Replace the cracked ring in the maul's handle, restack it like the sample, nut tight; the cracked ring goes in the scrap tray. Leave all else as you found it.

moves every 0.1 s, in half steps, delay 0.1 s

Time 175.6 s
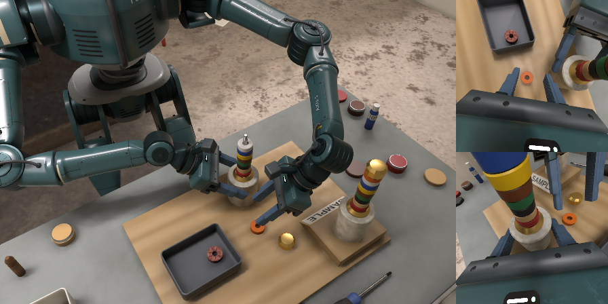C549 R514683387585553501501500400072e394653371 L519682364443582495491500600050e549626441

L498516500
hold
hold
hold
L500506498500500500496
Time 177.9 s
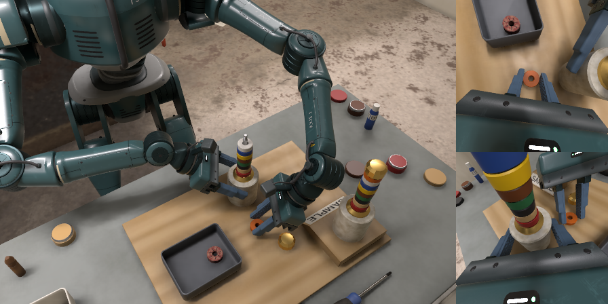C549 R514683387585553501501500400072e394653371 L518692363443582494490500600032e547631439

L499430504
L497414510500506502500
L496404516502510502500
L494398517502512500500
L494398517500512500500
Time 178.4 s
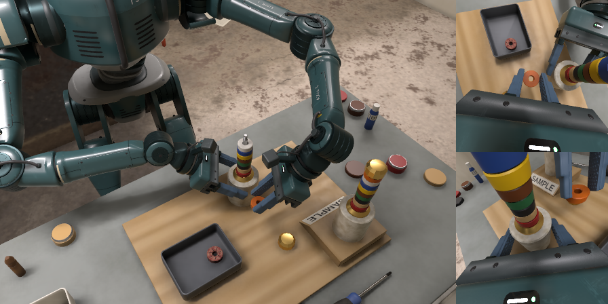C549 R514683387585553501501500400072e394653371 L518670365443582497495500600032e550622442

L494398517500514500500
L494400519500514500500e500452500
L491404525500514500500e501450506
L490412533502512500500e503462508
L484436548502512502500e511478522
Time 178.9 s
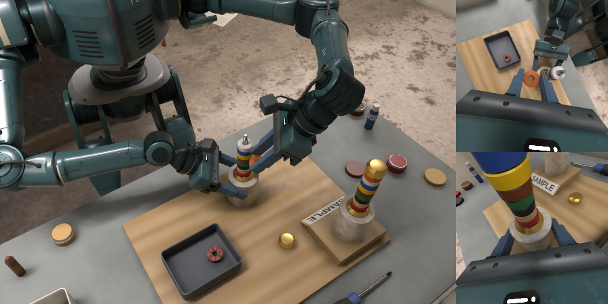C549 R514683387585553501501500400072e394653371 L516646371443582503507501600032e551609443

L480464560500510502500
L480488562500510500500
L481502552500508500500
L488516533
L496520514
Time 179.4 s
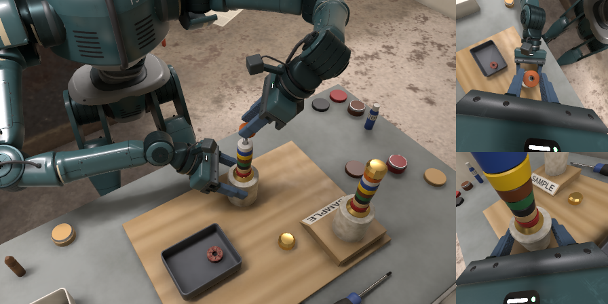C549 R514683387585553501501500400072e394653371 L511637386444582509516500599032e556607453

L499514504
L500504500
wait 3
L500504500
L500508500
L500512500
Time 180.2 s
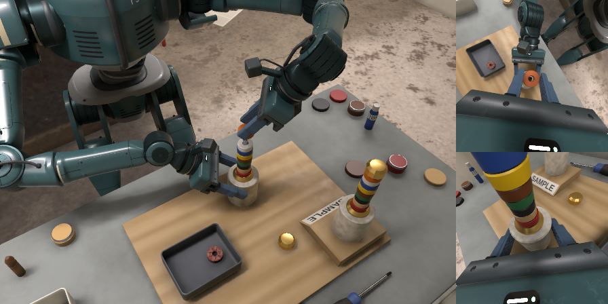C549 R514683387585553501501500400072e394653371 L510640387444582509516500599032e557608454

L500512500
L500510500
L500510500
L500510500
L500510500
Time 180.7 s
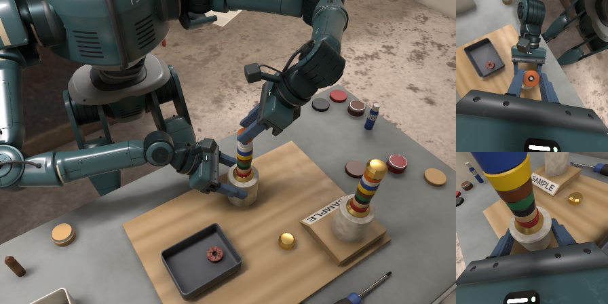C549 R514683387585553501501500400072e394653371 L510643387443582509516500599032e557610454

L500510500
L502508500
hold
hold
hold
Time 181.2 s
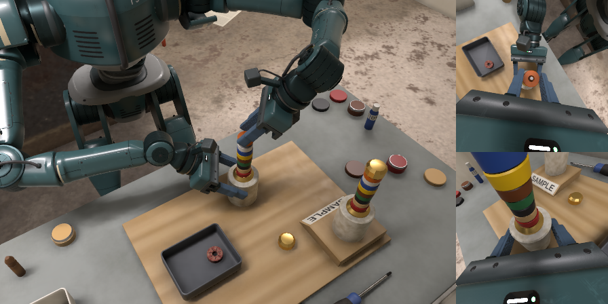C549 R514683387585553501501500400072e394653371 L510645387443582509516500599032e557611455

L500504500
L500508500
L500510500
L500508500
hold
L500502500500500500514
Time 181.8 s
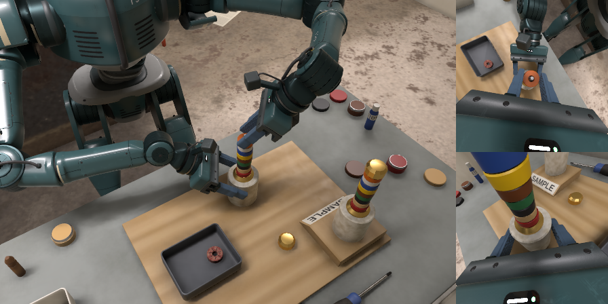C549 R514683387585553501501500400072e394653371 L510646387443582509516500599032e557611455

hold
hold
hold
hold
hold
L504490499500500500508
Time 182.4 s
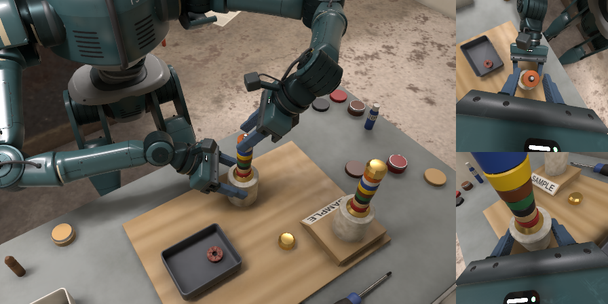C549 R514683387585553501501500400072e394653371 L510647387443582509516500599046e557612455

L512480498
L531472494
L548472490
L553488482501500496500
L548510472500502488500e489486478
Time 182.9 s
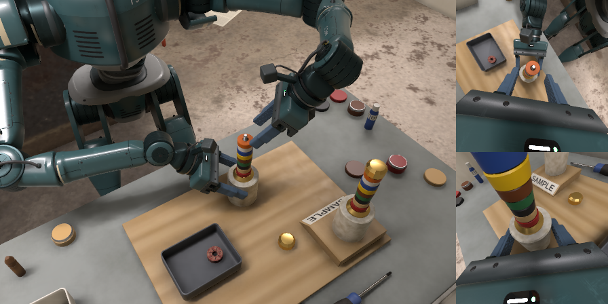C549 R514683387585553501501500400072e394653371 L518641385444582509516500599054e557610454

L538540458497502477500
L531564447494500471500
L527578443494500467500
L526580441494500465500
L526580439494500465500
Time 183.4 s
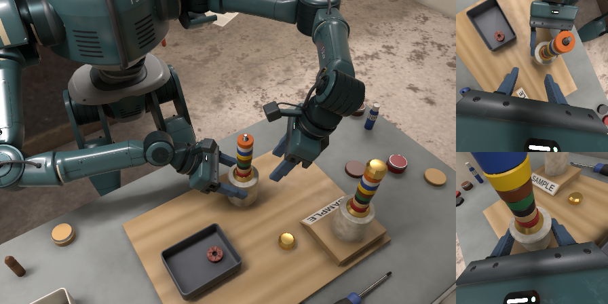C549 R514683387585553501501500400072e394653371 L527653374461592507517500599054e552609445

L526580439492500465500
L526580441492500465500
L525580443492500467500
L520576456495500475500
L512570471496500483500
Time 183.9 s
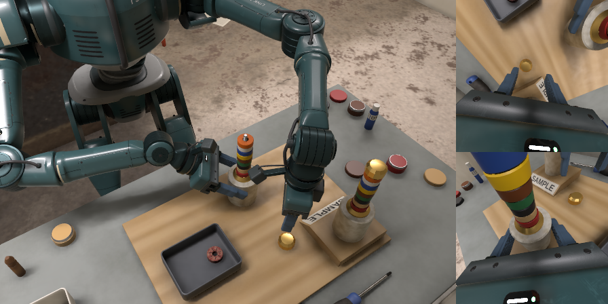C549 R514683387585553501501500400072e394653371 L535677357494600501517500599054e543614432

L506552487
L501532496
L500514498
hold
hold
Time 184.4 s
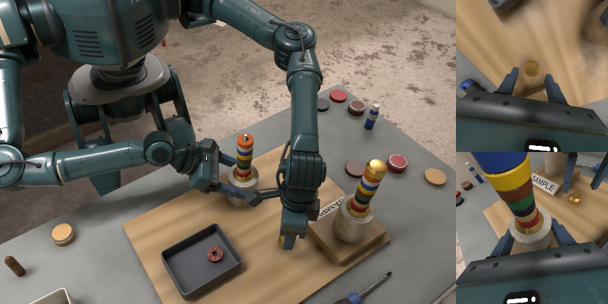C549 R514683387585553501501500400072e394653371 L536687354499600500517500599054e539619428

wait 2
L500508500500500498500
L500518500
L500528500
L500534500
L500530500
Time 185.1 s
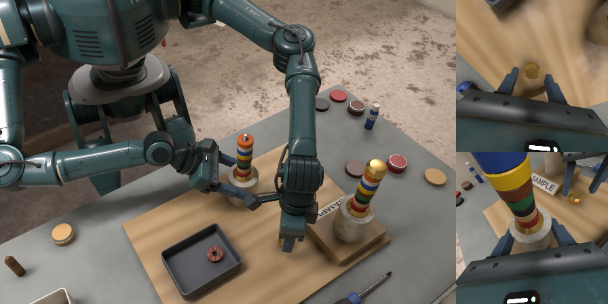C549 R514683387585553501501500400072e394653371 L536690354500600500517500599054e538621428

L500520500
L500510500
hold
hold
L500500500500498500460
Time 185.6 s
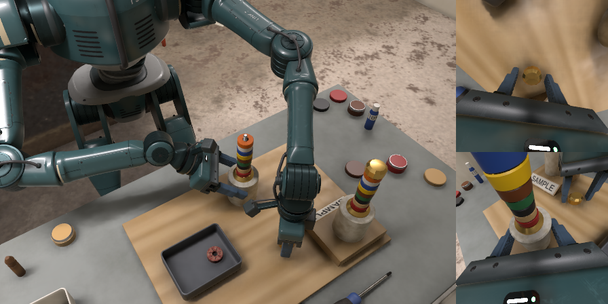C549 R514683387585553501501500400072e394653371 L536695354500600500517500599054e538624427

L500500500500498500460
L500500500500500500460
L500500500500500500460
L500498500500500500464
hold
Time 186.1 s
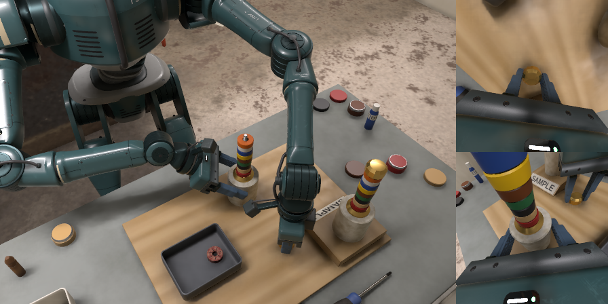C549 R514683387585553501501500400072e394653371 L536695354500600500516500599036e538624427

hold
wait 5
L502486500
L500470500
L500446500
L500426502
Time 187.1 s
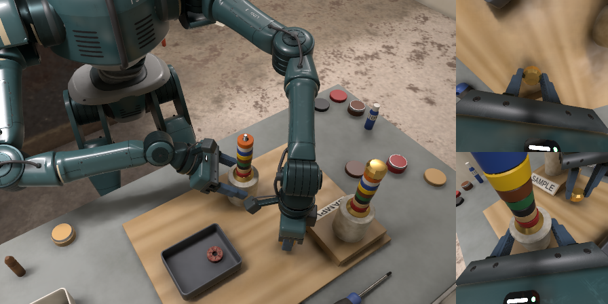C549 R514683387585553501501500400072e394653371 L536692354500600500516500599036e538622427

L498410504500496500500
L493408507500486500500e511450511
L491424511500456502500e510452513
L490444515500424502500e510464513
L488454519500408500500
